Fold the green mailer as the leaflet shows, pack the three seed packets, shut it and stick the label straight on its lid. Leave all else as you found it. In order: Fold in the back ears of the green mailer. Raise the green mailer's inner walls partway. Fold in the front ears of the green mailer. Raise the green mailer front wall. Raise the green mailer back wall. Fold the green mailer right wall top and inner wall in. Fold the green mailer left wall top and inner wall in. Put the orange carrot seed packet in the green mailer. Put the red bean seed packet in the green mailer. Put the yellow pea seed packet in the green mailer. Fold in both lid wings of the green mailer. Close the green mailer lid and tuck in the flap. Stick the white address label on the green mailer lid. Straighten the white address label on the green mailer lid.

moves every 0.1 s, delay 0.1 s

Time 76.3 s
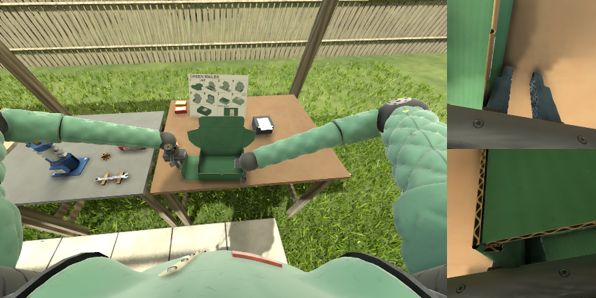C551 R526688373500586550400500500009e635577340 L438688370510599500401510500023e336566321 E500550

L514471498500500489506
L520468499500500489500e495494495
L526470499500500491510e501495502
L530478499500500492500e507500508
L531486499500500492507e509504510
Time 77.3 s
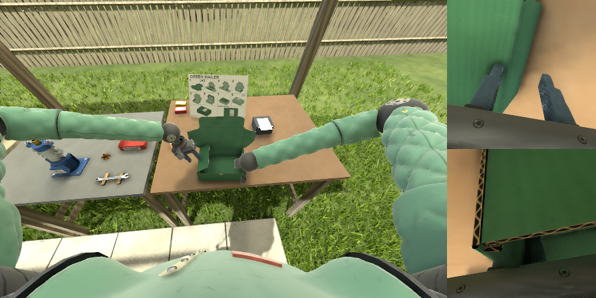C551 R526688373501586550400500500009e635577341 L461671370537593500407537500046e337566322 E500550

L516504500504499505495
L510510501508497509500
L506515501512496512500
L503518503516496514500
L501520504519497515500
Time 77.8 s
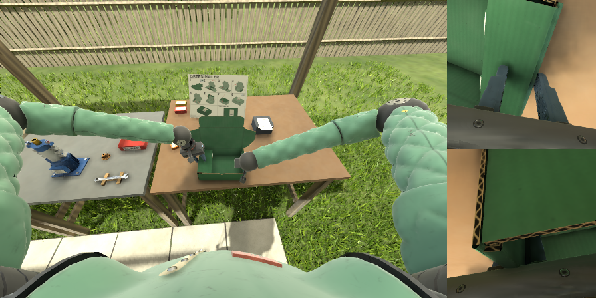C551 R526688373501586550400500500009e635577341 L468674371527596511404527500035e345566330 E500550

L500521504520497515500e525521518
L499518504520497513500e523522515
L498513504518498510500e519520511
L497509503516499508489e514518507
L494505502511500505500e508511503
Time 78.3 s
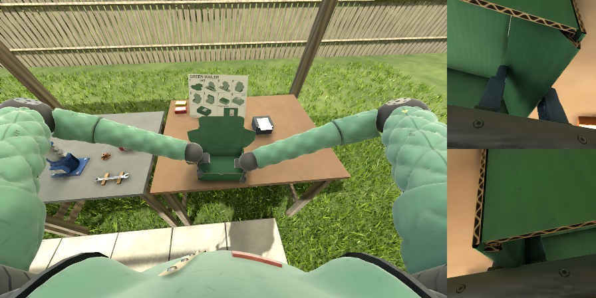C551 R526688373501587550400500501009e634577341 L468683373504590542400505500035e354575337 E500550

L492503501507500502465
L492502500
L496503499502500500500
hold
L499503500
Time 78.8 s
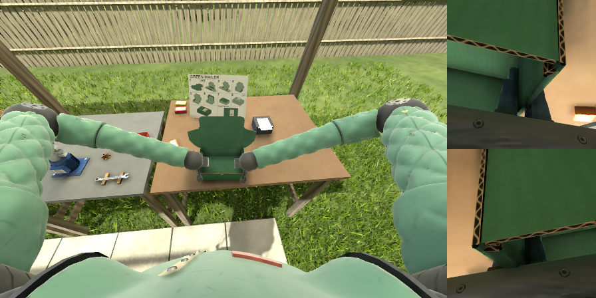C551 R526688373501587550400501501009e635577341 L465684374501585552400501500009e354578336 E500550

hold
hold
L499510500500499500507
L499518500
L499523500
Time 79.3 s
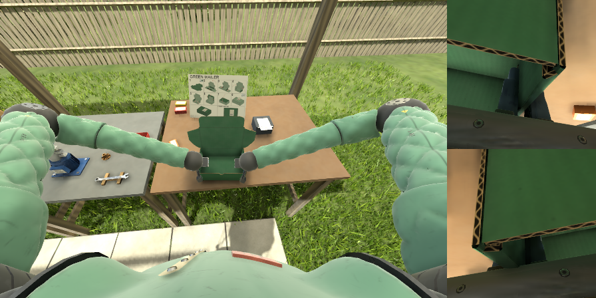C551 R526688374501587550400500501009e634577341 L465684374500585553400500500009e354578337 E500550

L499526500e509515503
L499519500498500500507
hold
hold
L499512502
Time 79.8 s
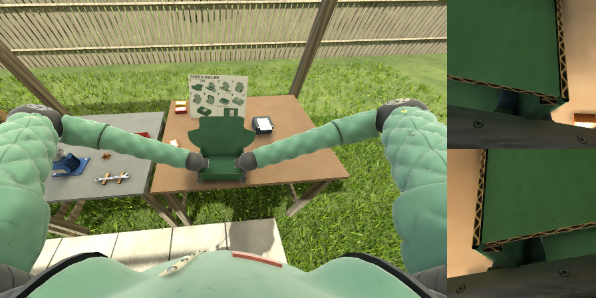C550 R526688374501586550400500501009e634578342 L465688374500586550400500500010e356580338 E500550

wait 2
R499502502504500500517 L500506502503500499517
R498499503 L500501503
R498496503 L500497503
R499492502502500500504 L500491502502500500513
R500479500496500500500e501483502 L499479501497500500500e499483503
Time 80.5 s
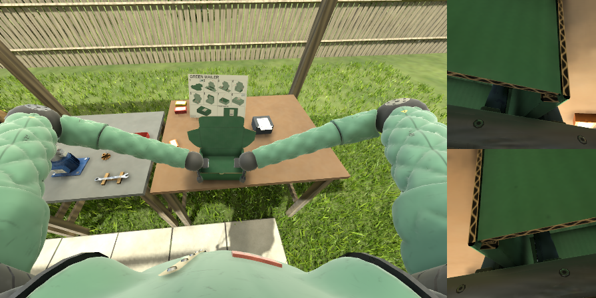C551 R525687374500586552400500500026e634577341 L465687374501586551400500500027e355579337 E500550

R501464499490500500500e503467503 L499464499491500500500e498468505
R501451498486500500500e505457503 L499451499486500500500e497458504
R503450497485500500500e506457500 L497450498484499500503e495458502
R512459498489500500500 L487458500487497500500
R523472500494500500500 L475470502491495499506
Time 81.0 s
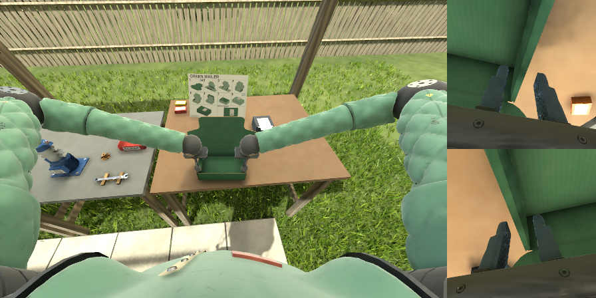C551 R526670373500593536400500500030e638561340 L464670374500593536400500500034e352564336 E500550

R537481500e529485477 L463478504493493499500
R547480500 L454478506493491498507
R553478499e540484462 L449479507493490498500e469485470
R553479498e538486460 L450483509493490499505e473487473
R552480498e535487460 L453489516493490499500e482492478
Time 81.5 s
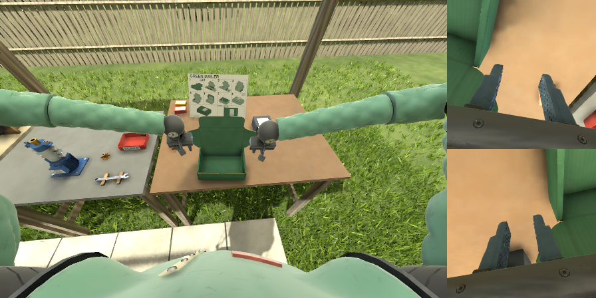C551 R545657373500595531400500500030e655551326 L445657376499598522401502487047e337554322 E500550

R549482500e531490461 L456498525493490499506e488499488
R530489500 L464509533494490499500e501504501
L471519538494490499506e510509512
L479526542494490499500e517512521
Re496504505 L485529542494490499506e523516526
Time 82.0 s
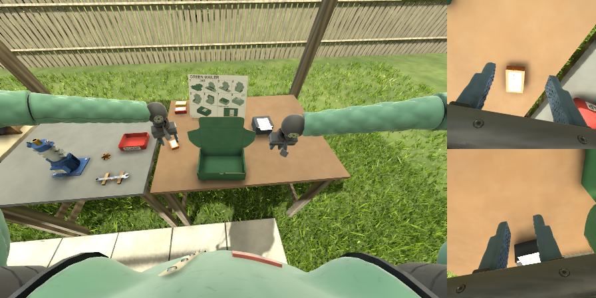C551 R563651374500595531400499500030e668547310 L425658391499599510405502469064e331553318 E500550

L490528541494490499500e527520529
L493526537495491499500e527520528
L496517523497494499500e522514522
L499506507e511509511
hold
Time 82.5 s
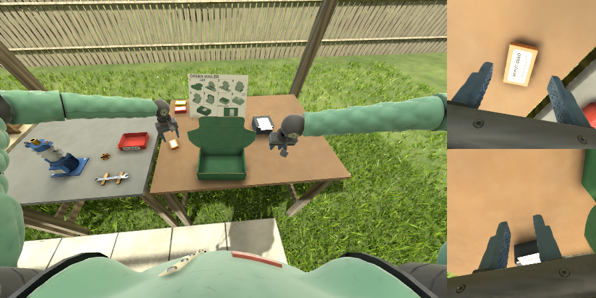C551 R563651373500595531400500500030e669547309 L420672409500600499411500455070e341559326 E500550

hold
hold
hold
R501500500 L499500500
L499500500
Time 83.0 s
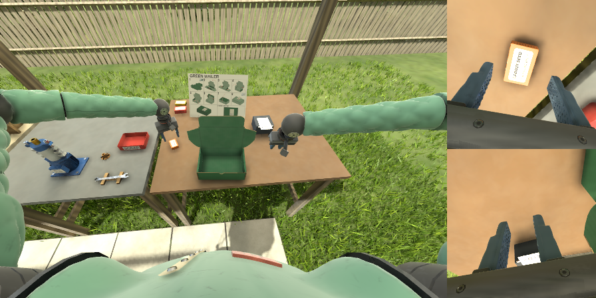C551 R563650374500595531400500500030e669546309 L420671410500600500411500454070e341559327 E500550

hold
R500499498
hold
hold
L500515498500501500497
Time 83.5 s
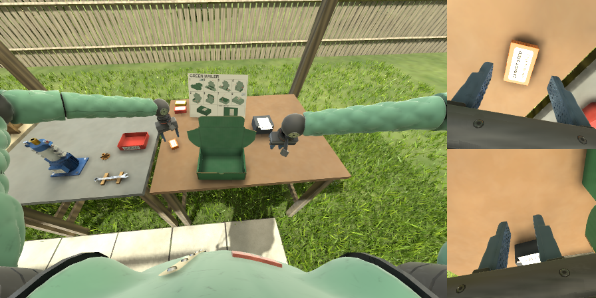C551 R563650374500595531400500500030e669547309 L419671410500600500411500454070e341559327 E500550

L501530498
L501537498e515521512
L500531500e514517511
L499524499500500500497
L500516498
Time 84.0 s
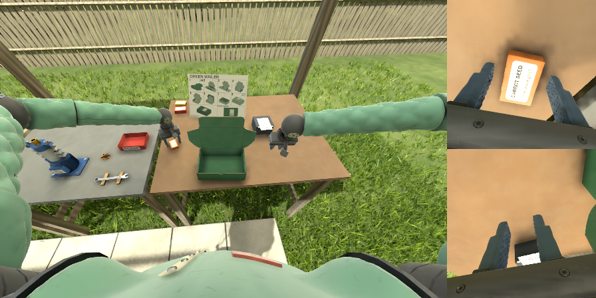C551 R563651374500595531400500500030e669547309 L420687410500600500411500455064e344566329 E500550

L500505498501500500497
hold
L499499499500500500497
hold
L500499499500500500497
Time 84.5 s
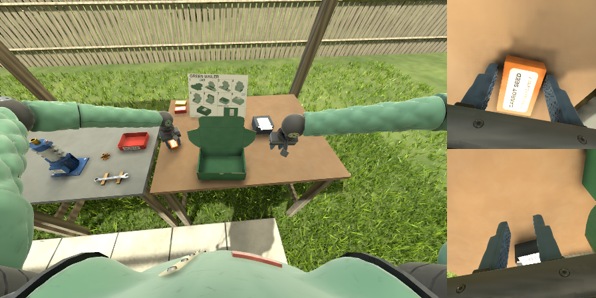C551 R563650374500595531400500500030e669547309 L419689410500600500411500455058e345568330 E500550

hold
L500498499500500500497
hold
L500498499500500500497
hold
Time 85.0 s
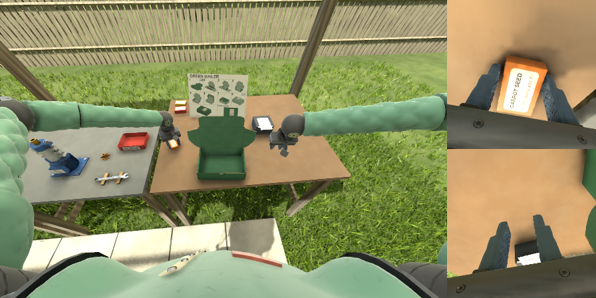C551 R563650374500595531400500500030e669547309 L420689410500600500411500455049e345568330 E500550

L499499499500500500497
hold
L500499499500500500497
hold
hold
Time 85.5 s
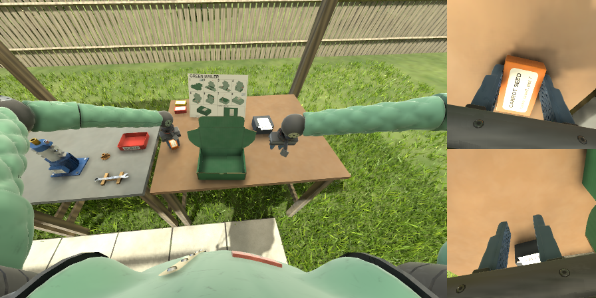C551 R563650374500595531400500500030e669547309 L420689410500600499411500455044e345568330 E500550

L500495498
L500477497
L500458493501501500500e493483495
L502454479501503500500e487479489
L503461463500505500500e485482486
